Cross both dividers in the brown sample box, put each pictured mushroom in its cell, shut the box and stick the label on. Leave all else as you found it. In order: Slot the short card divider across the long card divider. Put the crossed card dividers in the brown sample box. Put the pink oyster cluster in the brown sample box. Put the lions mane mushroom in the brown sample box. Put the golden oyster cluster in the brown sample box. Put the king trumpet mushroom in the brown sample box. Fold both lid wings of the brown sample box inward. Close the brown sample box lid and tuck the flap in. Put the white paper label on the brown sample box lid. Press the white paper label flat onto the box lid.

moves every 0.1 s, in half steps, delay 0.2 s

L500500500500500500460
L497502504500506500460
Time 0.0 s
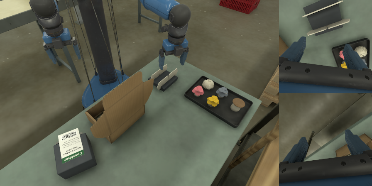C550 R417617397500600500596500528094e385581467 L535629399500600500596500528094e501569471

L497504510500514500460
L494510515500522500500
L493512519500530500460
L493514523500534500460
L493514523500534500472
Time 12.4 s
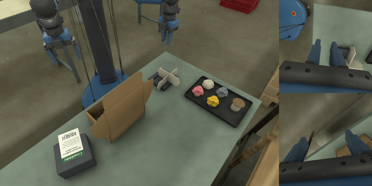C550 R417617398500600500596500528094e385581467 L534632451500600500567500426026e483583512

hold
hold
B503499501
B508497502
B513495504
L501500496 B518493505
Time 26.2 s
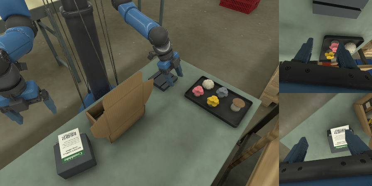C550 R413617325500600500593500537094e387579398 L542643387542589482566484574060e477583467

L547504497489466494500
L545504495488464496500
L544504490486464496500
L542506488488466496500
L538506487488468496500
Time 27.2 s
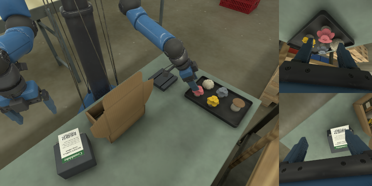C550 R413617325500600500593500537094e387579398 L564646384556583494512499599060e487582452

L500498502
hold
hold
L510516499500500500511
L520532499
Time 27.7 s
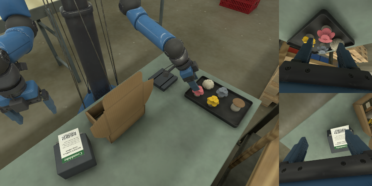C550 R413617325500600500593500537094e387579398 L564646384556583493512500599060e487582452

L520534499
L518528499
L516524500
L514522498
L514522498
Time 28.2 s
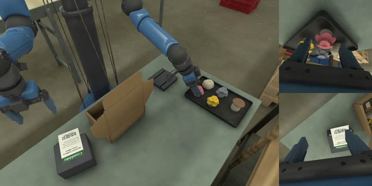C550 R413617325500600500593500537094e387579398 L569654383556583493512500599071e490581449

L514518498
L508510501
hold
hold
hold
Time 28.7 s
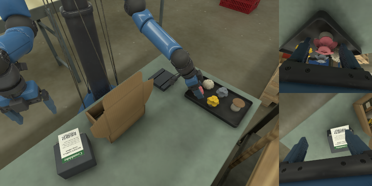C550 R413617325500600500593500537094e387579398 L572658383556583493512500599071e493580445

L498500500502500500497
hold
L500500500500500500500
L500500500500500500497
hold
L500498500500500500497
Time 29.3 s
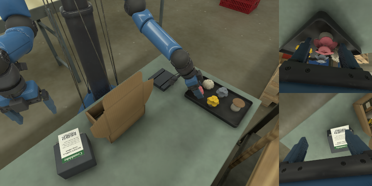C550 R413617325500600500593500537094e387579398 L572658383556583494512500599068e493580445

hold
L500498500500500500497
L500500500
L500500500500500500497
hold
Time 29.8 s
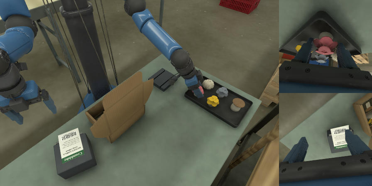C550 R413617325500600500593500537094e387579398 L572658383555583494512499599060e494580445

L500498500498500500497
hold
L500500502500500500497
hold
hold
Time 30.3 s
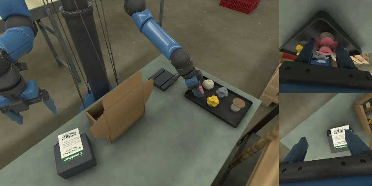C550 R413617325500600500593500537094e387579398 L572658383556583493512500599054e493580445

L500488500500500500497
L500464500
L490452501
L469452502502500500500
L443460504506502501500
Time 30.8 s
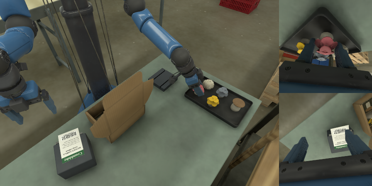C550 R413617325500600500593500537094e387579398 L572653383556583493512500599051e491581448

L418474506508504501500
L402484506506506501500
L398486505506506501500
L398484503504508501500
L397484499502512502500
